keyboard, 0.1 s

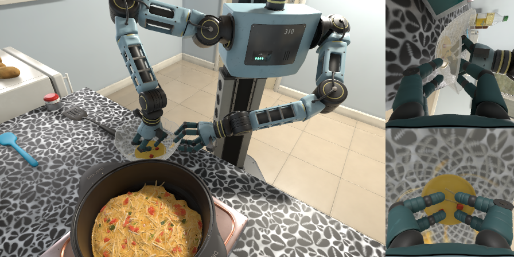R -136 611 632, -14 99 9, 67 3 75, 14, tips 19 -15 109, 19 15 109, -19 15 109, -19 -14 109. L -21 561 618, -92 40 2, -40 -92 1, 22, tips 19 18 131, 19 -20 131, -19 -20 131, -19 20 131. Camera 635, 3 63 77, 100 -4 0

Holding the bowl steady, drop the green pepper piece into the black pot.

R> a3 q2 j1 L> x9 thumb 0 -2 0 index 0 1 0 middle 0 1 0 ring 0 -1 0
